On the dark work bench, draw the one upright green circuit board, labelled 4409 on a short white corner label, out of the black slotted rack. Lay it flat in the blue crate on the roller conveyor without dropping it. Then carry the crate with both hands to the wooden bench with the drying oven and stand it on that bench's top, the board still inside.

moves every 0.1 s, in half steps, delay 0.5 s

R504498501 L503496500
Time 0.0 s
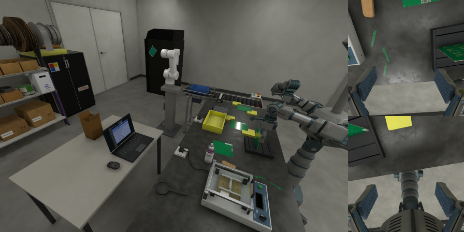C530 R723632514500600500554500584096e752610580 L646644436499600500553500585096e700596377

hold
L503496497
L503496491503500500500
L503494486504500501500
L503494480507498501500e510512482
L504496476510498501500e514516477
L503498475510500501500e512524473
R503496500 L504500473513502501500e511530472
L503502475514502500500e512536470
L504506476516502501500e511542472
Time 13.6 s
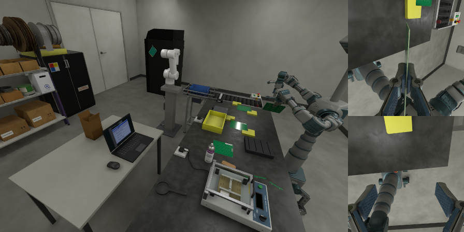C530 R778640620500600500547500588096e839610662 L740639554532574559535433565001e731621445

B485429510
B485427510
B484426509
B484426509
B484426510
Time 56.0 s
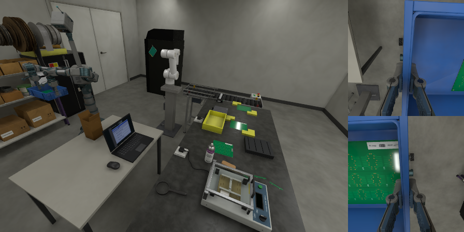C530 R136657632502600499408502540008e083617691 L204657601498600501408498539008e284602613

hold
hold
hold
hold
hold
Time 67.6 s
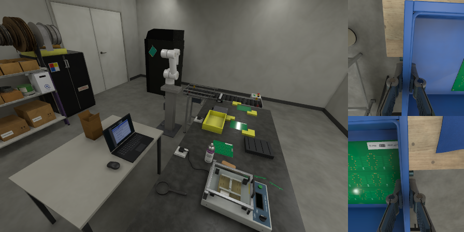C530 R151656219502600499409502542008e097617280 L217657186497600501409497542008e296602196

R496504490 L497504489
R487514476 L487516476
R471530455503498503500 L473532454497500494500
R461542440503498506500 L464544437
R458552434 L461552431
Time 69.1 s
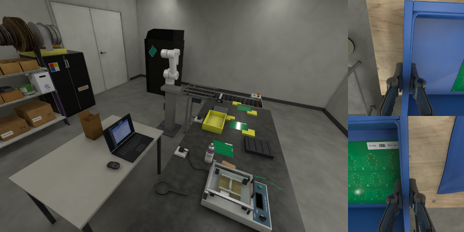C530 R137681196502600500409502542008e102629269 L204681162498600501409498542008e281615188

hold
hold
R499498504 L503498500
R500502506 L503502500
R500506506 L503506503
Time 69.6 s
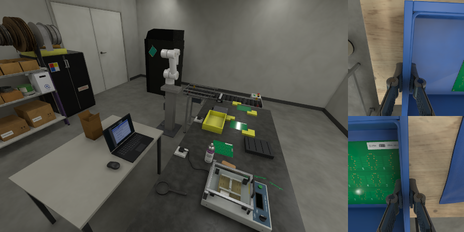C530 R136686194501600499409502542008e103632268 L203686161498600501409498542008e278618188

R500506506 L503508503
R499506504 L504508501
R500506503 L504506501
R500506503 L504506501
R500494503501498504500 L503496503497500497500
L501496501496500496500
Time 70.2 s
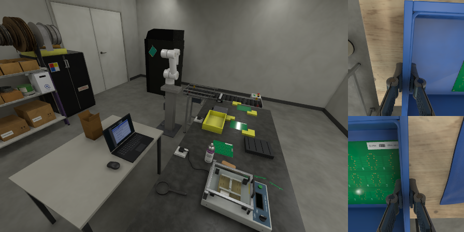C530 R136687194501600499409502542008e102632268 L202687161498600501409498542008e278619187

R500494503
hold
hold
hold
L504496501496500493500
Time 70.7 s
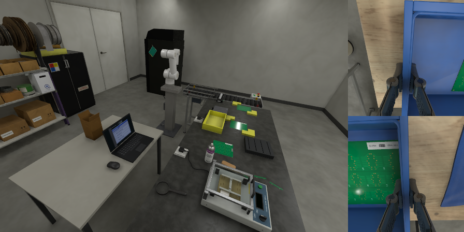C530 R136689194502600500409502542008e102633268 L203689161498600501409498542008e278620187

R500498503501498504540 L504498501499500496540
hold
hold
hold
hold
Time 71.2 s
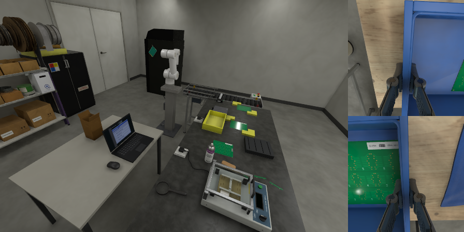C530 R136689194502600499409502542008e102633268 L202689161498600501409498542008e278620187

hold
R503494503 L501496501
R503484503 L501486501
R503470503500500500506 L500470503500500500506
R503446506 L501446504
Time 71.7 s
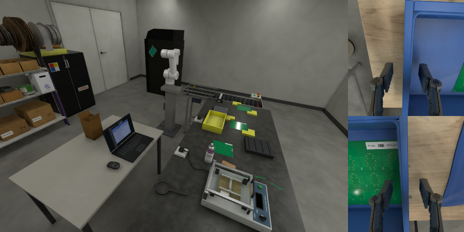C530 R135689194500600500409500542048e103633268 L203689161499600501409499542048e277620187

R504426510500500500516 L504426510500500500517
R511412520 L510412521e509458511
R517410531500500500508 L514410534500500500508
R520410542 L517410542
R520418545 L517418545
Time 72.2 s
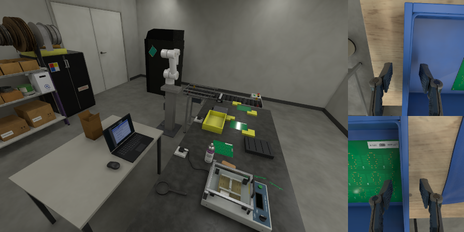C530 R135686195500600500409500542049e103632268 L203686161500600500409500542048e277619188

R517438537 L516438535
R512460523 L510460524
R506480511 L506480511
hold
hold
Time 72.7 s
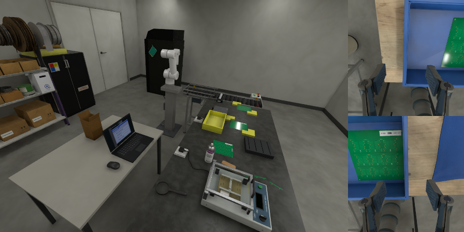C530 R139664201500600499409500542070e102622271 L205664167499600500409500542070e282608191

hold
hold
hold
L500498503
hold
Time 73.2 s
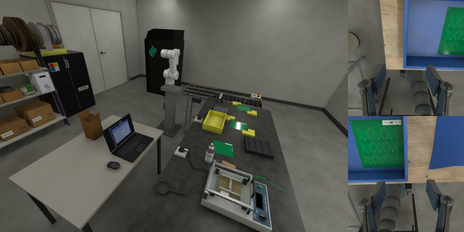C530 R141655206500600500409500542070e101618273 L207655172500600500409499542070e285604192

hold
hold
hold
hold
hold
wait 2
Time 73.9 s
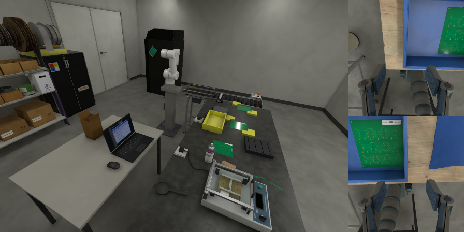C530 R141655206500600500409500542070e101618273 L207655172500600500409500542070e285604192

hold
hold
hold
hold
hold
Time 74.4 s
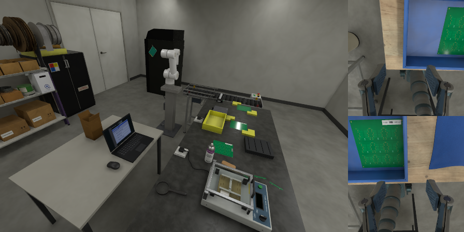C530 R141655206500600500409500542070e101618273 L207655172500600500409500542070e285604192

done
